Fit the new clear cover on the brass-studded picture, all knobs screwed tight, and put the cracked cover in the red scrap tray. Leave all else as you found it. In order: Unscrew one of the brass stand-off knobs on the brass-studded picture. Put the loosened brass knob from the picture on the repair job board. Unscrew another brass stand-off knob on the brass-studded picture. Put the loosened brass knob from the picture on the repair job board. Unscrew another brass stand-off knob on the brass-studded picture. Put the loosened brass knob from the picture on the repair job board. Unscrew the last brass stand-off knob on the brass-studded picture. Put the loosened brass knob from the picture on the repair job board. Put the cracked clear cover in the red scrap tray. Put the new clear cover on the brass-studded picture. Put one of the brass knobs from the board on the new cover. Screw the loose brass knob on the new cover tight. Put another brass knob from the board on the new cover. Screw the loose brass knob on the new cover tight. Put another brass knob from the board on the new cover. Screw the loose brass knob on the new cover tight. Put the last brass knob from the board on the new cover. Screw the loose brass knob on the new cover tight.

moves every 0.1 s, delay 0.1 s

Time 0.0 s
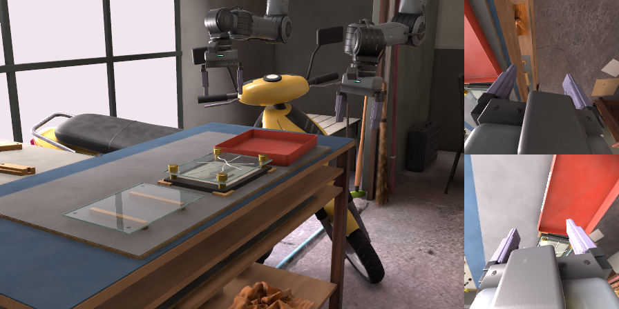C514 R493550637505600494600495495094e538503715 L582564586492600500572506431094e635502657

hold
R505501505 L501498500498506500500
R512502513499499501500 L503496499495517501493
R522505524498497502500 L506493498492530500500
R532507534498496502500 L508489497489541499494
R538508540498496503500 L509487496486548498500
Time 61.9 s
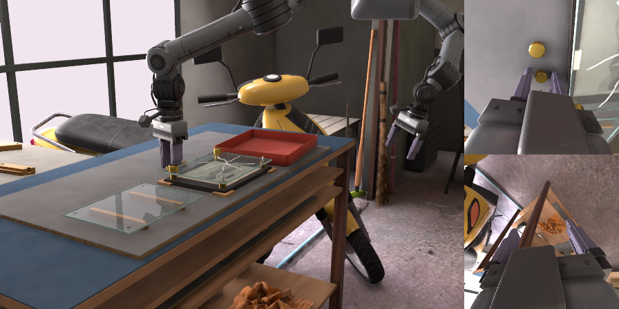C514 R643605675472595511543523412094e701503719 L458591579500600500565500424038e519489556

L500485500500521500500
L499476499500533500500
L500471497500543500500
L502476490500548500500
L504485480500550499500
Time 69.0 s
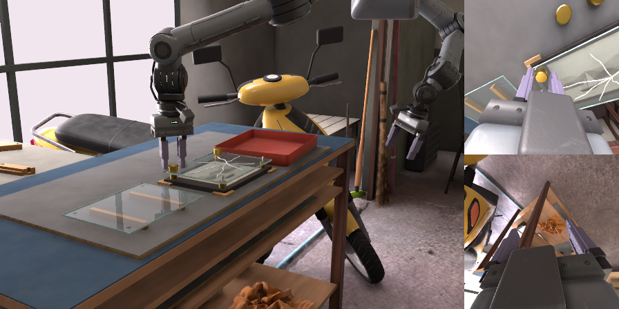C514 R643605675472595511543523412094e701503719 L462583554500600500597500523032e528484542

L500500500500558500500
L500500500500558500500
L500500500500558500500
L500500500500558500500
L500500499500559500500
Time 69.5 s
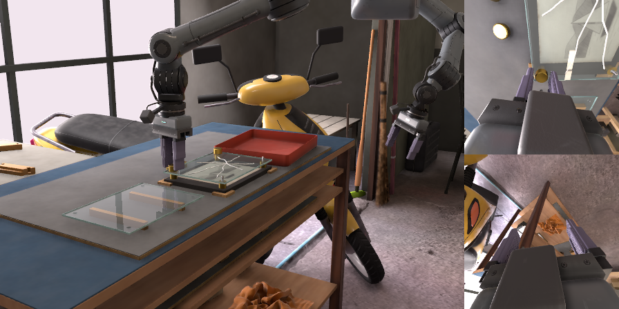C514 R643605675472595511543523412094e701503719 L462584554500600500564500423032e527481542

L500500500500558500500
L500500501500558500500
L500500500500558500500e496491500
L500500500500558500500
L499499500500558500500
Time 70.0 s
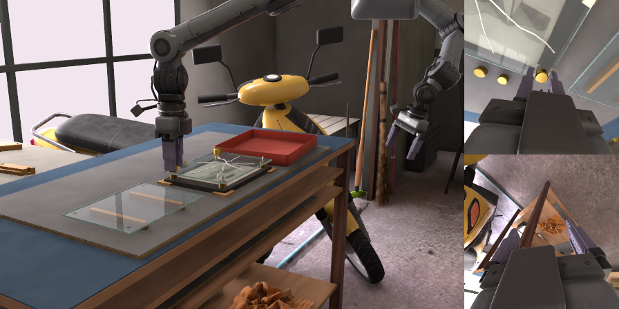C514 R643605675472595511543523412094e701503719 L462584554500600500459500409032e525478542

L500500500500558500500
L500500500500558500500
L501500500500545500468
L500500500500521500500
L500500499500505500500
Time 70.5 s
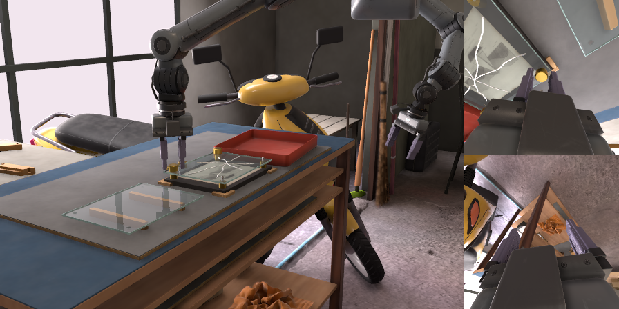C514 R643605675472595511543523412094e701503719 L462583554500600500401500489032e524475542

hold
hold
hold
hold
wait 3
L500500500500475500500
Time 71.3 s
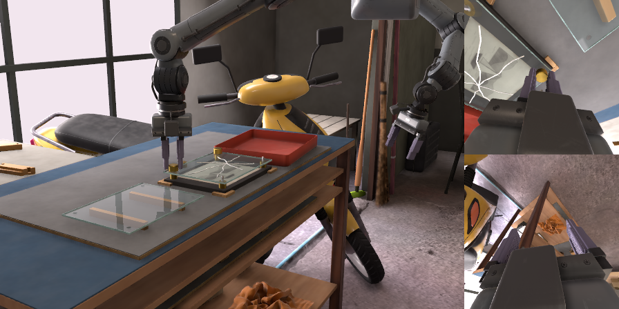C514 R643605675472595511543523412094e701503719 L462583554500600500400500494023e524475542

L500500500500451500500
L500500500500443500500
L500500500500442500500
L500500500500442500500
L500500500500442500500
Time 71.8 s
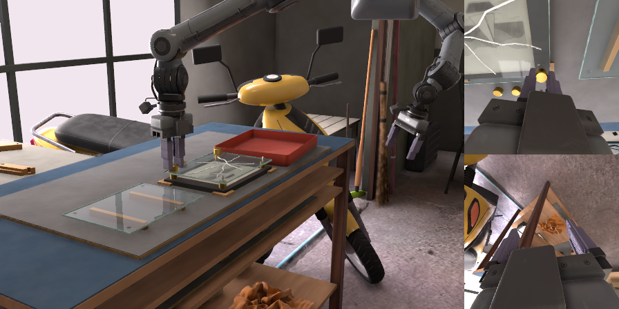C514 R643605675472595511543523412094e701503719 L462583554500600500436500423023e525477542

L500500500500441500500
L500500500500441500500
L500500500500442500500
L500500500500442500500
L500500500500442500500
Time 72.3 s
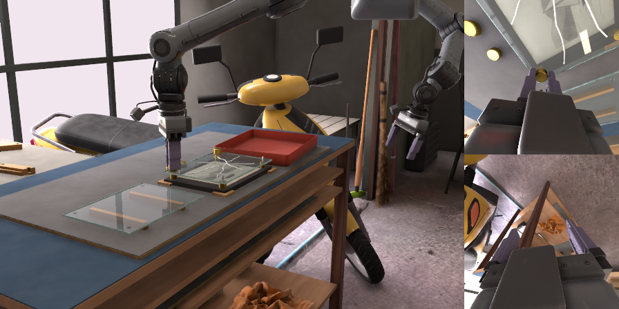C514 R643605675472595511543523412094e701503719 L462583554500600500542500409023e526480542

L500500500500442500500
L500500500500442500500
L500500500500442500500
L500500500500442500500e502502500
L500500500500442500500
